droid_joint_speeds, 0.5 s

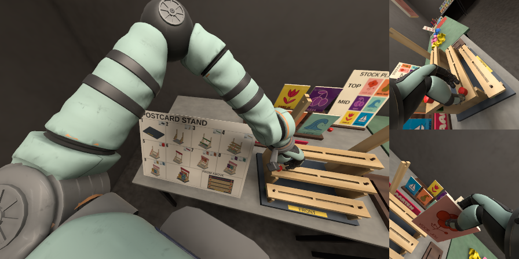R joints 90 108 -54 117 122 -74 45, 451 -330 420, 16 5 -99, 95 25 17, 3, tips 13 31 105, 21 46 106, 6 47 106. L joints 121 27 -112 106 75 -25 66, 408 -108 161, 0 0 -100, -43 90 0, 24, tips 13 -21 105, 20 -57 105, 5 -58 106. Torso joints 254. Base. Head 28 44. Camera 124 36 576, 55 34 -77, 47 -88 -6

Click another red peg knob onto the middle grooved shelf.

[0.00, 0.00, 0.00, 0.00, 0.00, 0.00, 0.00, 1.00, 0.000, 0.000, 0.000, 0.000, 0.000, 0.000, 0.000, 0.000, 0.000, -0.02, -0.01, 0.01, 0.00, -0.03, -0.01, 0.02, 0.94, 0.000, -0.020, 0.000, 0.000, 0.020, -0.001, 0.000, 0.024, 0.000, 0.000, 0.000, 0.000, 0.000, 0.00, 0.00]
